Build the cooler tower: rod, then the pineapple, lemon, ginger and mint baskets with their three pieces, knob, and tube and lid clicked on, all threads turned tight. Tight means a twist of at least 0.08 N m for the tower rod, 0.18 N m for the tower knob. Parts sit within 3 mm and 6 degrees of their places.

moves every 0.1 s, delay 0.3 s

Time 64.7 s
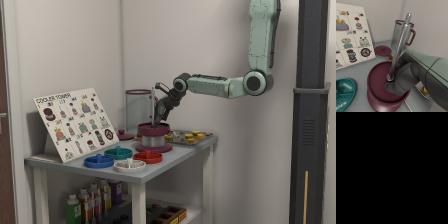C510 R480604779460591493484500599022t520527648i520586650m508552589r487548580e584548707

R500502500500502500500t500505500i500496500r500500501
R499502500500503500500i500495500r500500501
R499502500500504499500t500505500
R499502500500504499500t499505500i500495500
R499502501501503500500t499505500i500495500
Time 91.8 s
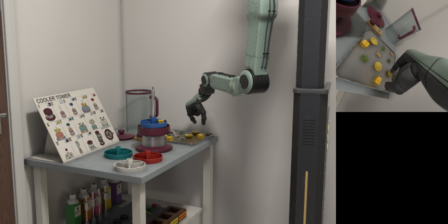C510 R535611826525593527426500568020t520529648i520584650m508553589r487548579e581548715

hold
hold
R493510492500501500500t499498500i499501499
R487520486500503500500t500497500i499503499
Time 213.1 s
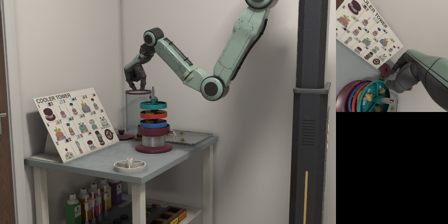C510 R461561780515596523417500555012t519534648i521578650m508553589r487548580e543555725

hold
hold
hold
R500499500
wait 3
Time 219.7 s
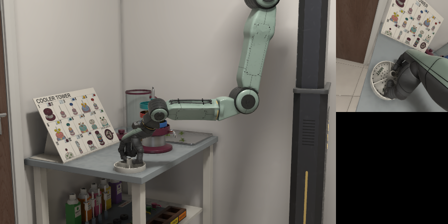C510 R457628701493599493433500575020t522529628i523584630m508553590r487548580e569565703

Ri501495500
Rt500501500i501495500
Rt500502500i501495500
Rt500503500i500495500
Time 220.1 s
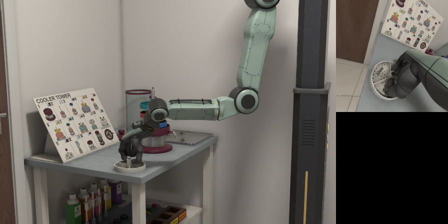C510 R457628701493599493433500575013t522534629i523578630m508552590r487548580e569565703

Rt500504500i500498500
Rt500500499i500499499
Rt501502498i501497498m500500497r500500497
Rt501503498i501496498m500499496r500500496
R500494500
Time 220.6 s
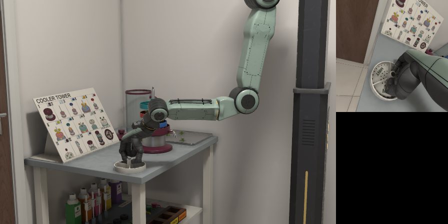C510 R457628701493599493433500575008t522535629i524573631m508552590r487548580e569565703

R500484500t500504499i501495498m500500496r500500497
R501477503m500500496r500500497
R502474509m500500496r500500497
R505470516500498500500m500500496r500501497
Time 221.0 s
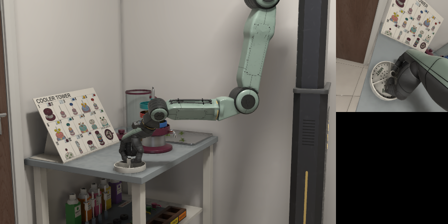C510 R457627701493599493433500575007t523536628i524573630m508552586r487548576e569565703

R508464523500495500500m500500496r500501497
R509461528500494500500
R510460530500493500500m500501497r500501497
R510461529500492500500
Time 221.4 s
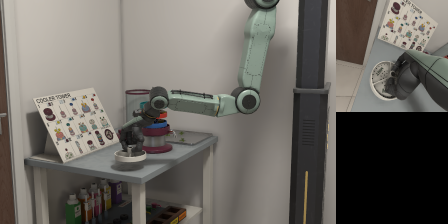C510 R458615705492599493432500574007t523536628i525573630m508552581r487549573e571565704

R509461529500492500500
R510461529500492499500m500501498r500501498
R510460529501492499500
R509460529501491500500
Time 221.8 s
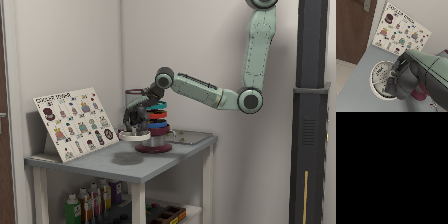C510 R462597718493599492425500566007t523536629i525573630m508553577r487550569e575566706

R510460528500491500500
R511460528500491499500
R510461529500491499500
R510463532500491500500
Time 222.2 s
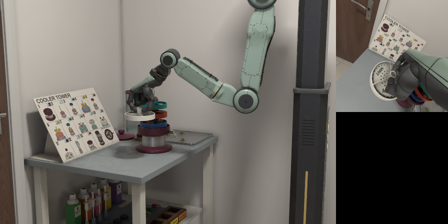C510 R467579731494599491417500555008t523536629i525573630m508554576r486551567e571565709

R510466535500492500500
R510471539500492499500
R510478543500492499500
R510485547500493499500
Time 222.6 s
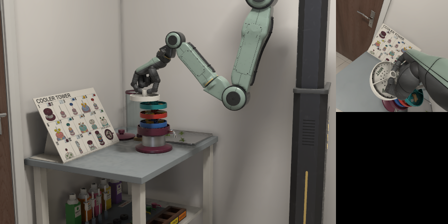C510 R472562744495599491409499542008t523536629i525573630m508554575r486551567e562563716

R509491549500493500500
R508496544500494500500
R506502535500496500500
R503504522
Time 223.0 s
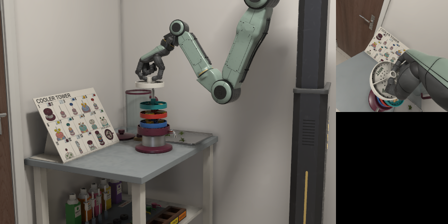C510 R476552764497599490405500531008t523536629i525573630m508554575r486551567e554559730

R501503508501499500500
R500501501
R500501499
hold
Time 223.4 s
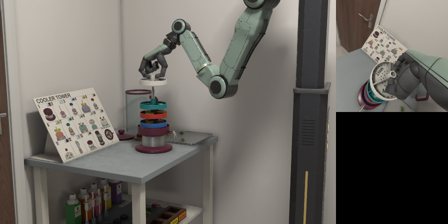C510 R478552779497599489403500524008t523536629i525573630m508554575r486551567e553556739

hold
hold
hold
R499500501502500499500
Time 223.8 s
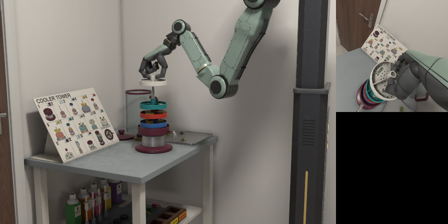C510 R478552780497599490403500524008t523536629i525573630m508554575r486551567e554556739

R499502501
R500503500
R500503500
R500504500
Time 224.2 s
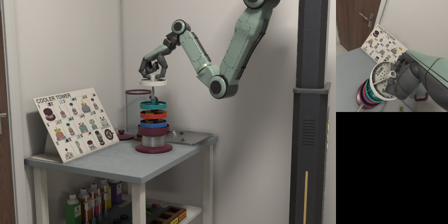C510 R478552780498600491403500524008t523536629i525573630m508554575r486551567e553556739

R500505500
R500505500
R500505500
R501505500
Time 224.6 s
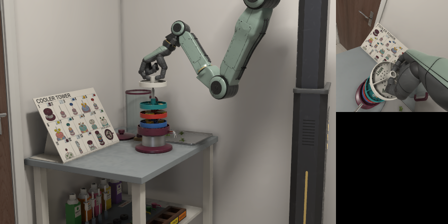C510 R478554780498600492403500524008t523536629i525573630m508554575r486551567e554556738

R501505500
R500505500
R500505500
R500505500
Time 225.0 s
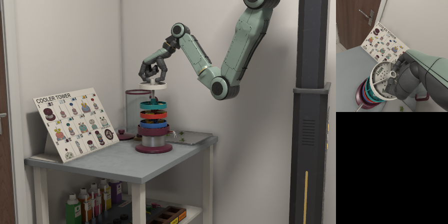C510 R478557780498600492403500524008t523536629i525573630m508554575r486551567e555557737

R500503500
R500501500
hold
hold
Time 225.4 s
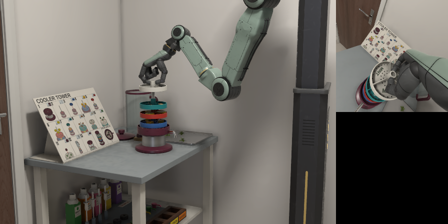C510 R478559780498600492403500524008t523536629i525573630m508554575r486551567e556558736

R500512500
R500523499
R500521499
R500513500
R500507500
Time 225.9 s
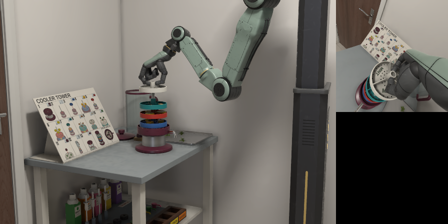C510 R478561780498600492403500524008t523536628i525573630m508554575r486551567e557558735

hold
hold
Rt500503499i500497499
Rt500501500i500499500
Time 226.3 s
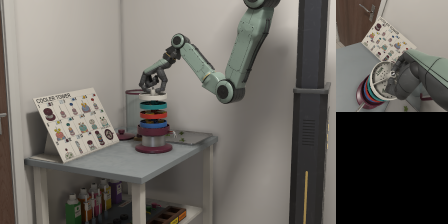C510 R478568780498600492403500524008t523536628i525573630m508554575r486551567e560560732

Rt500499500i500501500
hold
Rt500499500
Rt500499500i500501500
Rt500496500i500503500
Rt500493501i499508499m500499504r500499504
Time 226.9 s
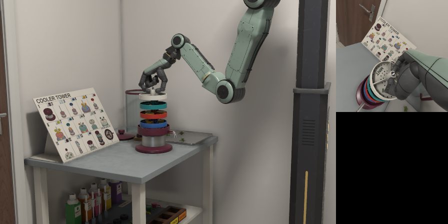C510 R478568780498600492403500524010t522535629i524575631m508554575r486551567e560560732

Rt500494500i499507500m500499507r500498507
Rt500499500i499504500m500500507r500498509
R501499501m500500507r500499507
R503494509m500500507r500499505
R505489518m500499506r500500503
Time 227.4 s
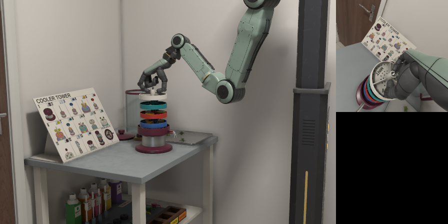C510 R478568780498600492403500524020t522528629i523582630m508553581r487549572e560560732

R507490524500504500500r500500502
R509496528500509500500
R514505533500517500500
R518513537500523500500
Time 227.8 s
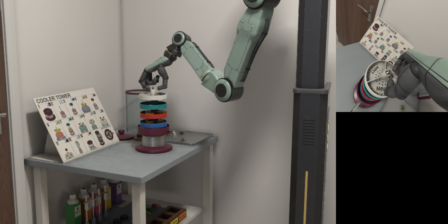C510 R480565786498600492403500525018t522530629i523582630m508552589r487548579e559559735

R519519535500526500500
R519522532500527500500
R518523528501527500500
R518524525501528500500
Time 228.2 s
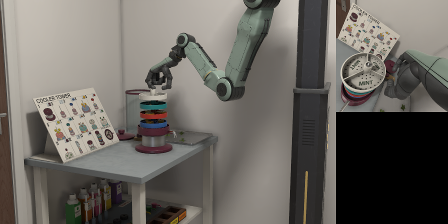C510 R486568801495600492414500551017t522530629i523582630m508552589r487549579e560558738

R517525523501528500500
R517525521501527500500
R516525520501527499500
R516525520501527499500
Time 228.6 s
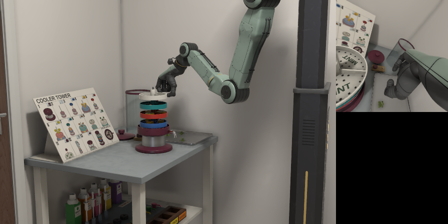C510 R494579814492599494443501582017t522530629i523582630m508552589r487549579e565560734

R515526520501527500500
R516527520501528500500
R516527520501528500500
R515527521501527500500
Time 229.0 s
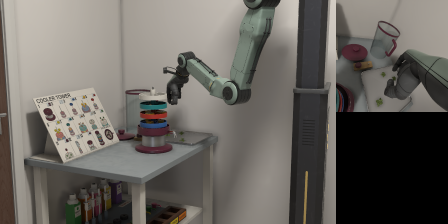C510 R501590823490599497480501598017t522530629i523582630m508552589r487549579e566561732

R516528522501527499500
R517530522501527499500
R517532522501526500500
R517532522501525500500
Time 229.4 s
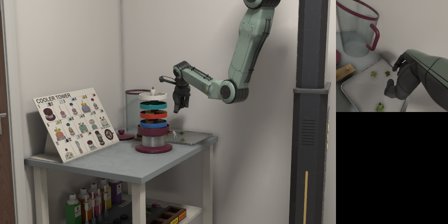C510 R508602833489599502522501597017t522530629i523582630m508552589r487549579e564560734

R514529519500521499500
R511524515500516499500
R506515508501509500500
R502506502501503500500
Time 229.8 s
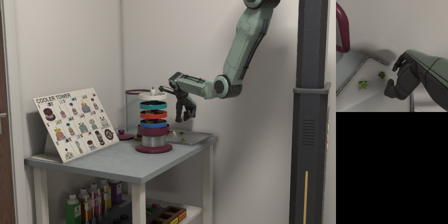C510 R515616843491599506558501582017t522530629i523582630m508552589r487549579e558556742

hold
hold
hold
hold
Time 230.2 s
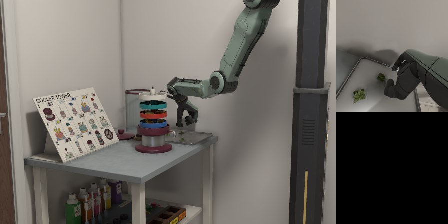C510 R518621847492599507567500574017t522530629i523582630m508552589r487549579e555552748

R493510506t500497500i499503500
R487520511t500495500i499505500
R489523509
R495521504
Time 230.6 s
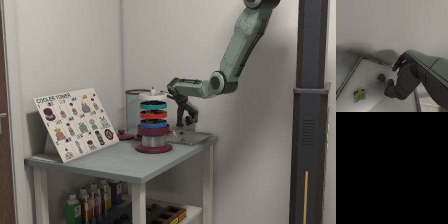C510 R517622847492599507567500574017t522530629i523582630m508552589r487549579e555552748

R499513500
R500504499
hold
hold
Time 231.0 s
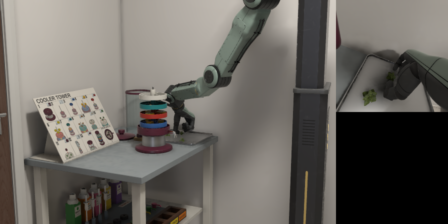C510 R513632850492599507567500574024t522526629i522587630m508552589r487549579e549546755

Rt500502500i500499500
Rt500505500i501495500
hold
Rt500504500i501495500
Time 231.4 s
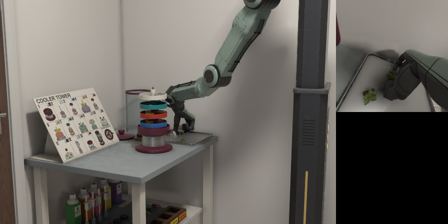C510 R513632850492599507567500574025t522526629i522587630m508552589r487549579e549546755

Ri500495500
Ri500495500
Rt500502500i501495500
Rt500503500i501495500
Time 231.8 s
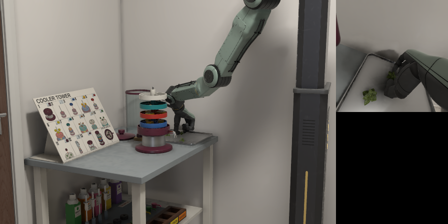C510 R513632850492599507567500574017t522531629i523581630m508552589r487549579e549546755

Rt500504500i501495500
Rt500499500i499500500
Rt500501499i500498499m500500498r500500498
Rm500500496r500500496
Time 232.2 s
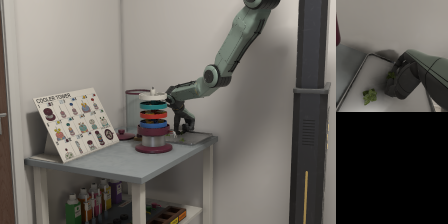C510 R513632850492599507567500574012t523533629i524576631m508552589r487549579e549546755

R500499500t500503499i500497499
R500493500t500503499m500500496r500500496
R500485500m500500496r500501497
R499478495500499500500i501497499
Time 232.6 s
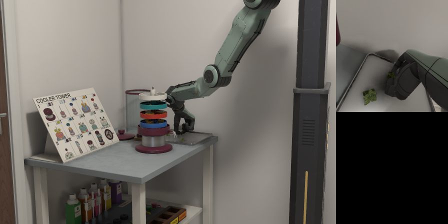C510 R513632850492599507567500574011t522533629i524575631m508552586r487549577e549546755

R497474490500497500500r500501498
R496470485500494500500
R495468481500493499500
R493466478500492499500
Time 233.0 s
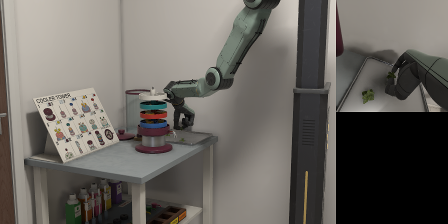C510 R513624849492599507566500575010t522535629i524575631m508552582r487550573e551549752

R492463475499490500500
R493460473499489500500
R493459473500488500500
R493459472500488500500
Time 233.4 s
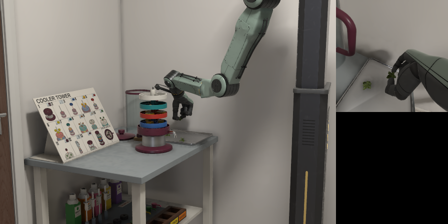C510 R510609840492599507557499582009t522535629i524575631m508552582r487550572e555555743

R493460472499488499500
R491462471499487499500
R490464468500487500500
R489467465500487500500
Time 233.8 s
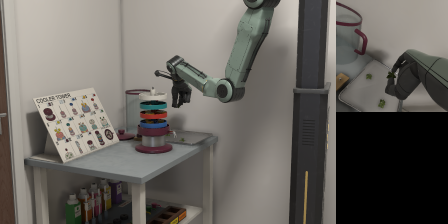C510 R507591827490599506541499591009t522535629i524575631m508552582r487550572e560559734

R488471462499487499500
R485474460499488500500
R483478459499489500500
R482482457499489500500
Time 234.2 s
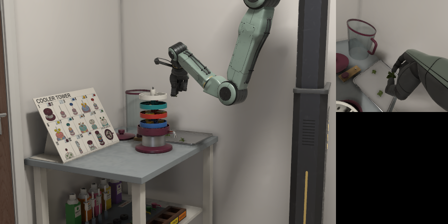C510 R503575812490599504522498597009t522535629i524575631m508552582r487550572e562561729

R481484456500489500500
R483488460500491500500
R486494467499494500500
R489499477499496500500
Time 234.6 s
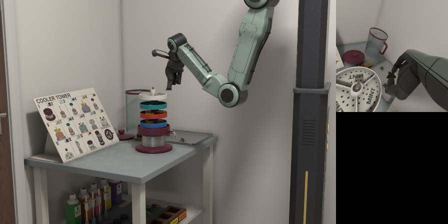C510 R496566794489599503505498600009t522535629i524575631m508552582r487550572e561562723

R494501490
R498501498499499500500
hold
hold
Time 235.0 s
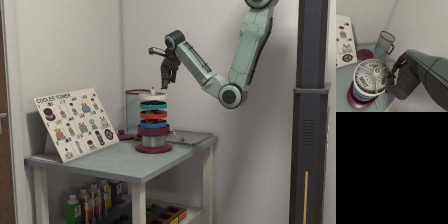C510 R491563781489599502497497600009t522535629i524575631m508552582r487550572e561563719

R496506500
R492512500
R493514500
R496513500
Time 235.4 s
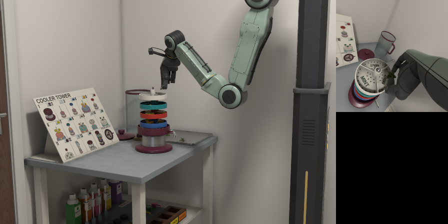C510 R491564781489599502496498600009t522535629i524575631m508552582r487550572e561563719

R499509500
R500504500
hold
hold
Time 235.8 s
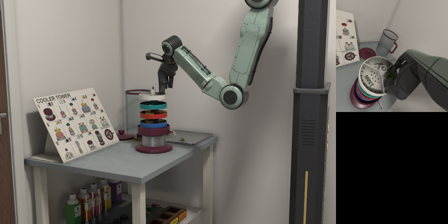C510 R488570781490599501496498600009t522535629i524575631m508552582r487550572e562563718

hold
Rt500501500i500498499
R500500499t499500500i500499500
Rt500499500i500501500
R500500500
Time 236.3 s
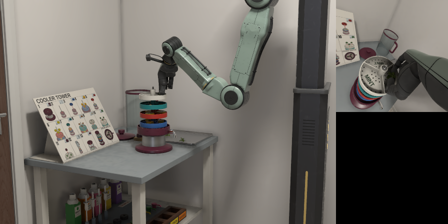C510 R488570781489599501496498600009t522535629i524575631m508552582r487550572e563563718

Rt500499500i500501500
Rt500498500i500501500
Rt501496500i500503499
hold
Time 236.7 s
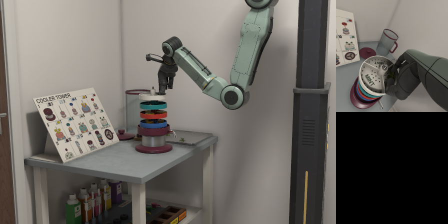C510 R488570780489599501496498600011t522534629i524577631m508552582r487550572e563563717

Rt500499500i499503500m500500502r500499502
Rt499501500m500500505r500499505
R500494500m500500506r500499506
R500484500t500501500
R501482506
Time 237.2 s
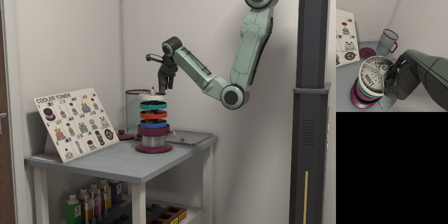C510 R488570781489599501496498600017t523530629i524580630m508552582r487550572e563563718

R504487516m500500502r500500502
R507495528500500499500
R509503540
R511510546500500498500
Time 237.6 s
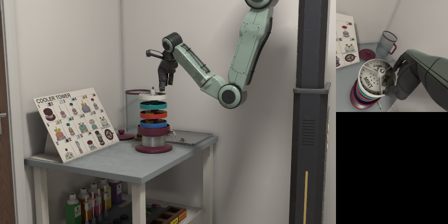C510 R488565781489599502496498600016t522531629i523581631m508552588r487549578e560562719

R511515547500501497500
R509520544500501496500
R507527540500501495500
R505534536501501495500
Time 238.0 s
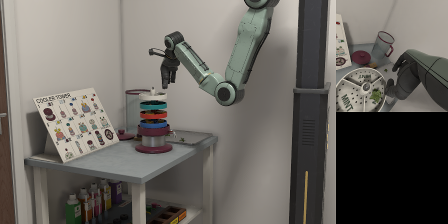C510 R492566798491600501496499600016t522532629i523581631m508552590r487549580e558561726

R505539531501501496500
R504542527501501496500
R503543526501501495500
R503544526501501495500
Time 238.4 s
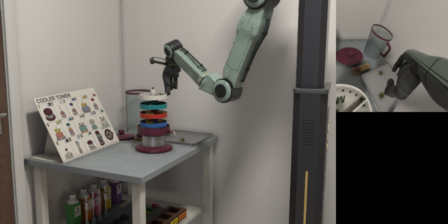C510 R495578816499600500497500600016t522532629i523581631m508552590r487549580e557559733

R504544526501501496500
R504544525501501496500
R504544525501501496500
R503539522
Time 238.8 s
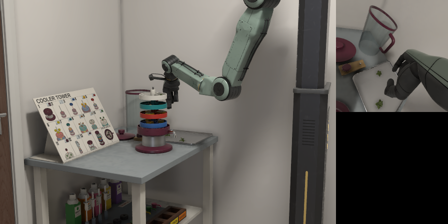C510 R497597828506600499499501600016t522532629i523581631m508552590r487549580e556557737

R503532516501500499500
R502523510
R500511504
hold
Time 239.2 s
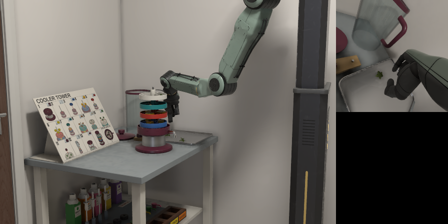C510 R499615839512599499500501600016t522532629i523581631m508552590r487549580e553553744

R500500499
hold
hold
R493511500t500499500i500502500
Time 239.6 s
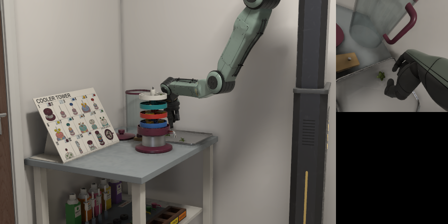C510 R500621842512599500500500600016t522532629i523581631m508552590r487549580e551552747

R487521501t500495500i500505500
R489523501t500494500i499506499
R495520500
R499512499
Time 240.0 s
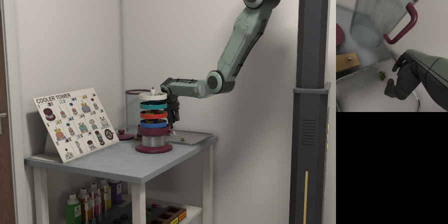C510 R498623842512599500500500600016t522531629i523581631m508552590r487549580e551551747

hold
hold
hold
hold
